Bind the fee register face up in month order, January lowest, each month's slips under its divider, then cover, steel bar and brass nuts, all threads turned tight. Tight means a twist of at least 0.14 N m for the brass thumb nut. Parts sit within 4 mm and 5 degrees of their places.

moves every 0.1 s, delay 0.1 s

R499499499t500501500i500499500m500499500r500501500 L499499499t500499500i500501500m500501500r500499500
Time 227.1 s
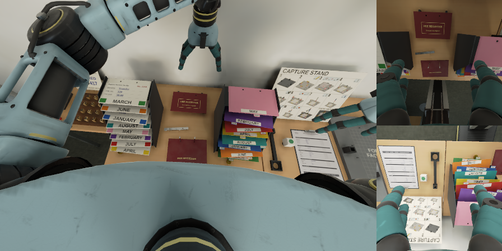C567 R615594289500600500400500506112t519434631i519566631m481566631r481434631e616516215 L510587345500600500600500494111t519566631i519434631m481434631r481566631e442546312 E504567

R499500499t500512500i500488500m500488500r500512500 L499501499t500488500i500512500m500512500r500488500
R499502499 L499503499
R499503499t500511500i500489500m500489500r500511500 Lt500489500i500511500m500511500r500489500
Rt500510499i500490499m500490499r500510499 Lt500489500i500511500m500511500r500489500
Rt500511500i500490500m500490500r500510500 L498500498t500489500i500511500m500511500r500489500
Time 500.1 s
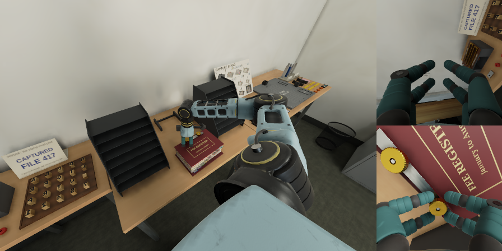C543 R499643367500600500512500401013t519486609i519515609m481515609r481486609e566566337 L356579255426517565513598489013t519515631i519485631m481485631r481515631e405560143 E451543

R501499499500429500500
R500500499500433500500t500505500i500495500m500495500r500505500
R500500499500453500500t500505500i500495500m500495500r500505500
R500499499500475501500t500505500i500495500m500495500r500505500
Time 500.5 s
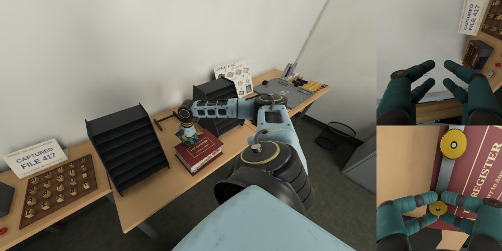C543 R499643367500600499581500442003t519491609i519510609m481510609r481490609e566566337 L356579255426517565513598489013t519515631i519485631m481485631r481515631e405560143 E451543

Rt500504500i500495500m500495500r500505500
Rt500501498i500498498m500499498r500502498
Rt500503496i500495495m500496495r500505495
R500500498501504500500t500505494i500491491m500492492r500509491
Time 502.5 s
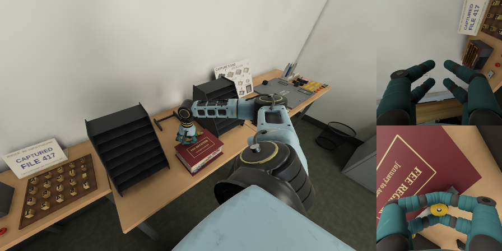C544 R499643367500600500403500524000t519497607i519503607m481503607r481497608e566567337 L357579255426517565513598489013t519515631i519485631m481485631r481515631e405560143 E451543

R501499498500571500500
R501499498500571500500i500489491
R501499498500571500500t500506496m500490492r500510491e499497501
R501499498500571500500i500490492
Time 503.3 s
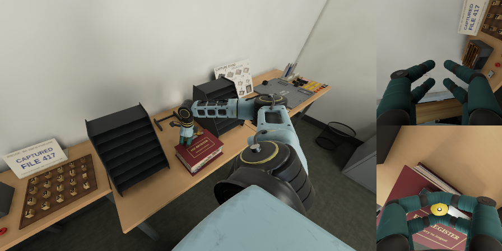C544 R499643367499600499537501593000t519497607i519504608m481503608r481497608e566567337 L357579255426517565513598489013t519515631i519485631m481485631r481515631e405560143 E451543

R501499498500571500500t500503498i500493495r500506495
R501499498500572500500m500494496
R501499498500572499500
R501499498500567499500i500494495
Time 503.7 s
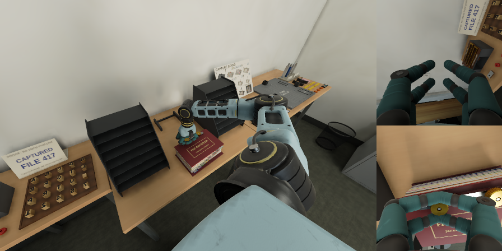C544 R499643367499600499594501533000t519497608i519503608m481503608r481497609e566567337 L357579255426517565513598489013t519515631i519485631m481485631r481515631e405560143 E451543

R501499498500548500500t500500499i500498497m500498497r500502496
R501499498500522500500t500497500i500502499m500502499r500498498
R501499498501488500500t500483501i500518501m500518501r500482500
R500499498501461500500t500482502i500523501m500523502r500478501
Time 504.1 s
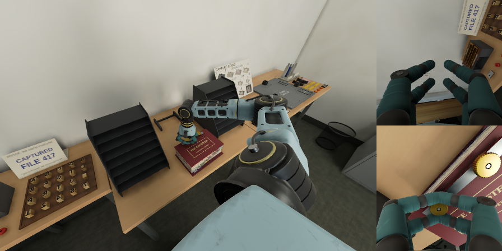C544 R499643367500600499599500483000t519495607i519504608m481504607r481495608e566567337 L357579255426517565513598489013t519515631i519485631m481485631r481515631e405560143 E451543

R500499498501442500500t500481501i500524500m500521501r500477500
R500499499501434500500t500487500i500512500m500510500r500489500
R501499500500430500500t500495500i500503500m500503500r500497500
R502499499500429500500t500500501
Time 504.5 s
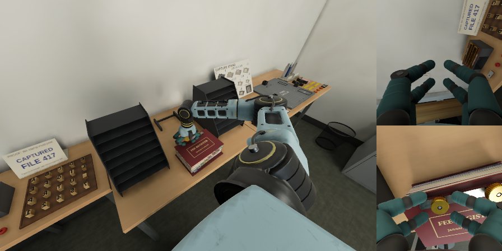C543 R499643367500600500588500548033t519475609i519525609m481525609r481476609e566568337 L356579255426517565513598489013t519515631i519485631m481485631r481515631e405560144 E451543

R504499499500429500500
R506500499500429501500
R508500502500429501500
R509500504500431500500t500500499
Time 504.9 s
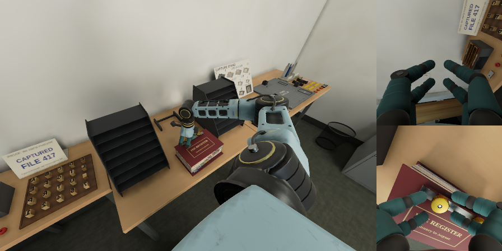C543 R500643367500600500521500598033t519475610i519525609m481525609r481475609e567567337 L356579255426517565513598489013t519515631i519485631m481485631r481515631e405560143 E451543

R509500506501438500500
R507500507501449500500t500504499i500495500m500495500r500505500
R504499505500468500500t500505500
Rt500505500i500495500m500495500r500505500
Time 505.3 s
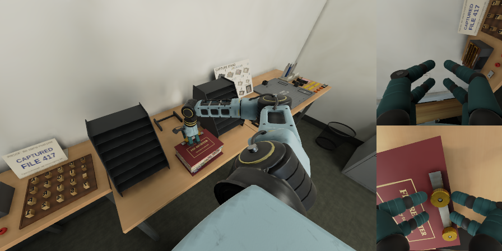C543 R502643369500600500453500588030t519477609i519523609m481523609r481477609e568566336 L356579255426517565513598489013t519515631i519485631m481485631r481515631e405560143 E451543

Rt500505500i500501500m500495500r500505500
R501499499500499500500t500505500i500501500m500495500r500505500
Rt500499500m500495500r500505500
Rt500499500m500495500r500505500
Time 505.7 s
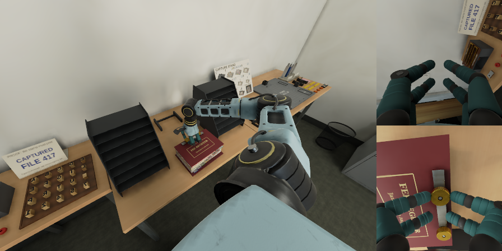C543 R503643370500600499446500584024t519482609i519523610m481517609r481483609e568566336 L356579255426517565513598489013t519515631i519485631m481485631r481515631e405560143 E451543

R500500500m500495500r500505500
R500500499500501500500m500495500r500505500
R501500499500506500500m500495500r500505500
R502499498500512500500m500495500r500505500
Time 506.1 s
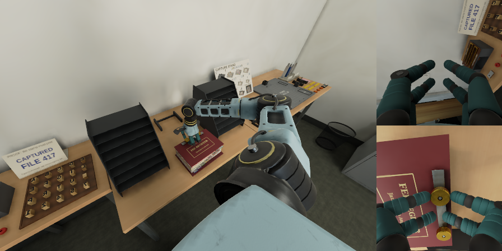C543 R503643370500600499446500584026t519481609i519523610m481512609r481488609e568566336 L356579255426517565513598489013t519515631i519485631m481485631r481515631e405560143 E451543

R502499497500518500500m500495500r500505500
R502499496500522500500m500495500r500505500
R501500496500522500500t500502499i500497499m500498499r500502499
R501500496500519500500t500507496i500490494m500493494r500507494
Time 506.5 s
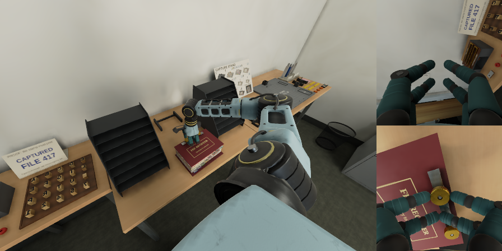C543 R503643369500600499466500594026t519481609i519523610m481507609r481493609e569566336 L356579255426517565513598489013t519515631i519485631m481485631r481515631e405560143 E451543

R501500497500517500500t500511493i500484490m500488489r500512489
R501499497500516500500t500511493i500484489m500487488r500513488
R501499497500516500500i500485491m500487489
R501499497500516500500r500512490
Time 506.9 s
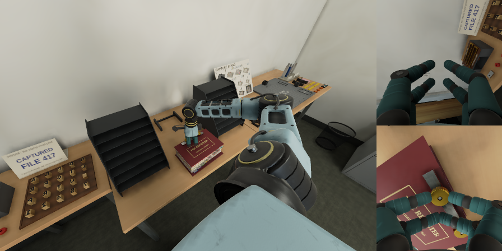C543 R503643368500600500486500599019t519484608i519519608m481505607r481495607e569565336 L356579255426517565513598489013t519515631i519485631m481485631r481515631e405560143 E451543

R501499497500516500500
R501498497500516500500
R501499497500516500500
R500499497500516500500
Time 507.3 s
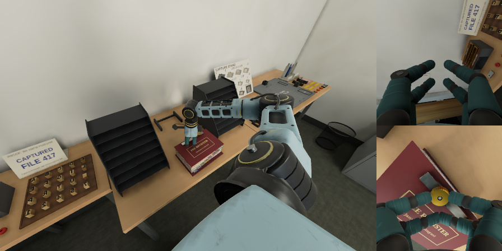C543 R503643367500600500505500600019t519484608i519518608m481505607r481495607e569565336 L356579255426517565513598489013t519515631i519485631m481485631r481515631e405560143 E451543

R500499497500516501500
R500499497500516501500
R500499497500516500500
R500499497500516500500
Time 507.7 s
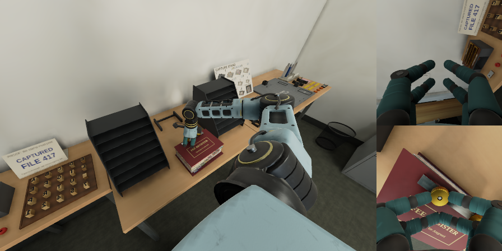C543 R503643366499600500524500597019t519484608i519518608m481505607r481495607e570565336 L356579255426517565513598489013t519515631i519485631m481485631r481515631e405560144 E451543

R500499497500516500500
R500499497500516500500
R500499497500516500500
R500499497500516500500
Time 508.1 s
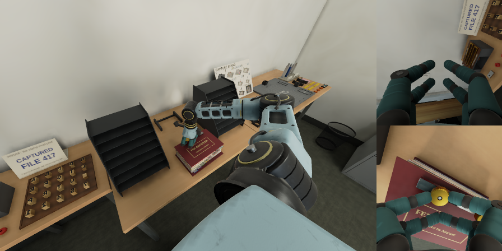C543 R503643365500600500543500591019t519484608i519518608m481505607r481495607e570565336 L356579255426517565513598489013t519515631i519485631m481485631r481515631e405560143 E451543

R500499497500515501500
R500499497500515501500
R500499497500516500500
R500498497500516500500
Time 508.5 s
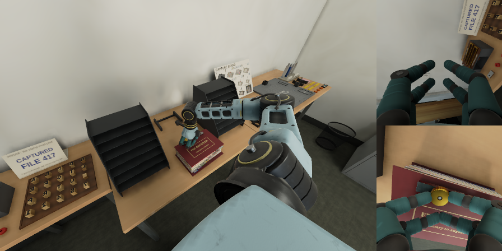C543 R502643365499600500558500581019t519484608i519518608m481505607r481495607e570565335 L357579255426517565513598489013t519515631i519485631m481485631r481515631e405560143 E451543

R499498497500516500500
R499499497500516500500
R499499497500516500500
R499499497500516501500
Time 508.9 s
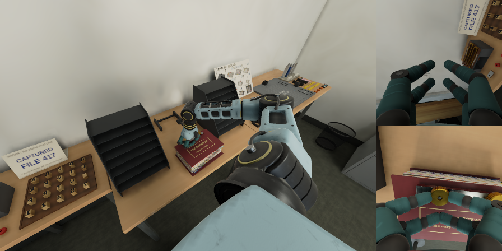C543 R502643364500600500573500568019t519484608i519518608m481505607r481495607e570565335 L357579255426517565513598489013t519515631i519485631m481485631r481515631e405560143 E451543

R499499497500516501500
R499499497500516501500
R499498497500516500500
R499498498500516500500
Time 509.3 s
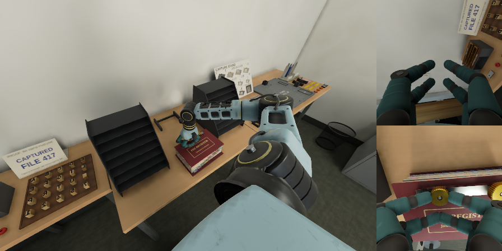C543 R501643363500600500585500553019t519484608i519518608m481505607r481495607e569566335 L357579255426517565513598489013t519515631i519485631m481485631r481515631e406560143 E451543

R499499498500516500500
R499499498500516500500
R499499498500516501500
R499499498500516501500
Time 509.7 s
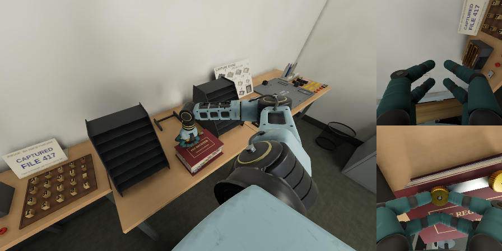C543 R500643363500600500593500536019t519484608i519518608m481505607r481495607e569567336 L357579255426517565513598489013t519515631i519485631m481485631r481515631e406560143 E451543

R499498498500516501500
R499498498500515500500
R500499498500510500500
hold
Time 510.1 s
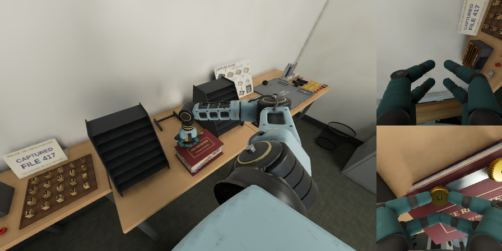C544 R499643363500600499598500518019t519483608i519518608m481505607r481495607e569567336 L357579255426517565513598489013t519515631i519485631m481485631r481515631e406560143 E451543

hold
hold
R501499499
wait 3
Rt500508495i500488492m500489492r500510492
R502499498500498500500t500504498i500495497m500495497r500505497
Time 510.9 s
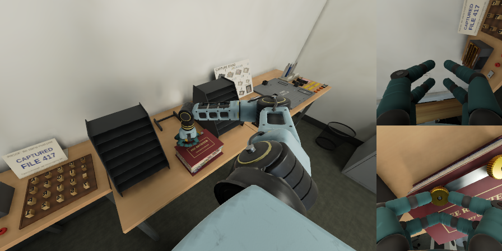C543 R499643363500600500599500516019t519483608i519518608m481505607r481495607e568567336 L357579255426517565513598489013t519515631i519485631m481485631r481515631e405560143 E451543

R504499499500483500500t500499500i500501500m500501500r500499500
R507499500500466500500t500497500i500503500m500504500r500496500
R509499502501451500500t500496499i500504500m500506499r500494499
R509499504501444501500t500492501i500507502m500518500r500483500
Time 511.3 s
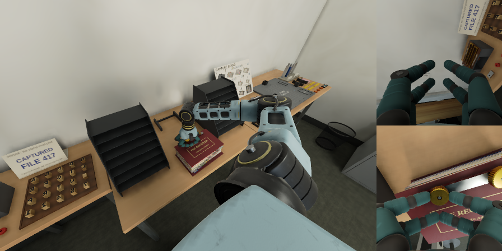C543 R500643363500600499592500539024t519481609i519521608m481508608r481492608e569567336 L357579255426517565513598489013t519515631i519485631m481485631r481515631e405560143 E451543

R508499505500441501500t500492502i500506503m500516501r500484501
R507500507500440500500t500495502i500503501m500513501r500487502
R505500508500440500500t500501500i500499499
R503500509501440500500
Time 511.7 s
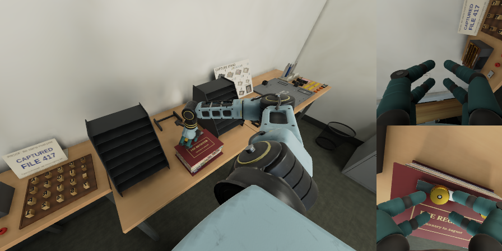C543 R503643365500600500545501589036t519474610i519526610m481523609r481477609e570565335 L356579255426517565513598489013t519515631i519485631m481485631r481515631e405560144 E451543

R501499509501440500500i500499499
R500499509501441500500
R499499508500447500500
R498499506500457500500t500505500i500495500m500495500r500505500
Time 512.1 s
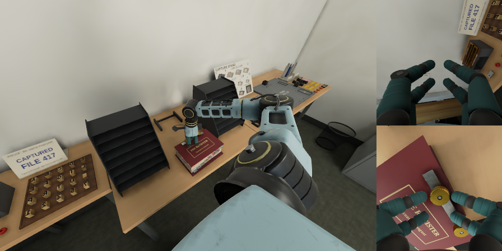C543 R503643369500600500475500597032t519476609i519524609m481525609r481476609e569566336 L356579255426517565513598489013t519515631i519485631m481485631r481515631e405560144 E451543

R499499503500473500500
Rt500505500i500495500m500495500r500505500
Rt500505500i500495500m500495500r500505500
Rt500500499i500500499m500495500r500505500
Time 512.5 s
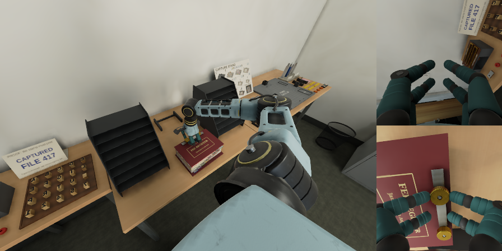C543 R503643370500600500447500585024t519481609i519521609m481520609r481480609e568567336 L356579255426517565513598489013t519515631i519485631m481485631r481515631e405560143 E451543

Rt500500499i500500499m500495500r500505500
Rm500495500r500505500
Rm500495500r500505500
Rm500495500r500505500
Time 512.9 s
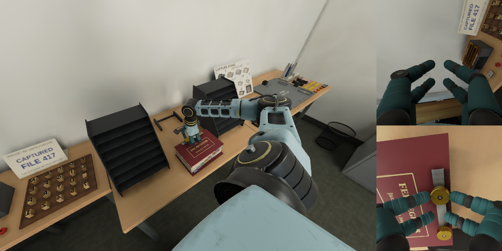C543 R503643370500600500447500585025t519481609i519522609m481515609r481486609e568567336 L356579255426517565513598489013t519515631i519485631m481485631r481515631e405560143 E451543

R500499499500505500500m500495500r500505500
R501499498500512500500m500495500r500505500
R501499497500519500500m500495500r500505500
R502499496500522500500m500495500r500505500
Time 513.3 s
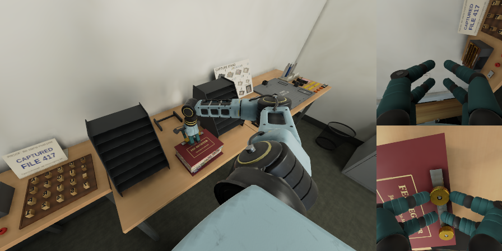C543 R503643370500600500454500589025t519480609i519521609m481509609r481491609e568567336 L356579255426517565513598489013t519515631i519485631m481485631r481515631e405560143 E451543

R502500496500522500500m500500499r500500499
R502500496500519500500t500504498i500493497m500495496r500505496
R501500496500517500500t500508495i500487493m500490491r500510491
R501499496500516500500t500510493i500484489m500487488r500513488
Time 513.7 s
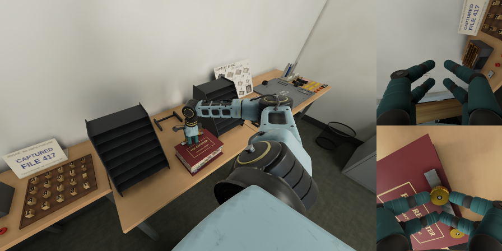C543 R503643369500600500477500597022t519482608i519519608m481506608r481494608e569566336 L356579255426517565513598489013t519515631i519485631m481485631r481515631e405560143 E451543

R501499496500516500500i500486490m500488490
R501499496500516500500t500510494i500486490m500488490r500513489
R500498496500516500500m500488491r500512490
R500498496500516500500
